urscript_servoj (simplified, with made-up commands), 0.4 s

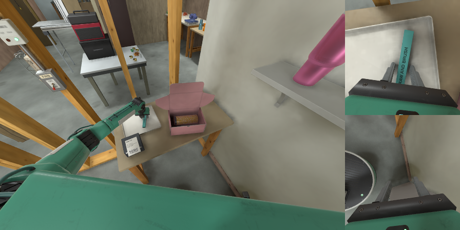R joints -52 15 7 124 -1 -52 -20, 202 -382 794, 37 -20 -91, 45 -82 36, 62. L joints 43 30 -52 64 42 -70 37, 711 315 839, 23 4 -97, 20 -98 0, 41. Torso joints 804. Base. Head 7 50. Camera 130 9 1591, 64 8 -76, 12 -99 0
right: servoj([-0.9153, 0.2632, 0.1147, 2.1728, -0.0157, -0.9071, -0.3545])
right: rq_move(112)
left: servoj([0.7491, 0.5236, -0.9029, 1.1189, 0.7353, -1.2155, 0.6477])
left: rq_move(160)
set_torso([0.804])
set_base([0.000, 0.000, 0.0000])
set_head([0.1179, 0.8680])

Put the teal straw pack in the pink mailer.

left: servoj([0.7480, 0.5247, -0.9030, 1.1204, 0.7339, -1.2137, 0.6483])
left: rq_move(167)
set_base([0.000, 0.000, -0.0005])
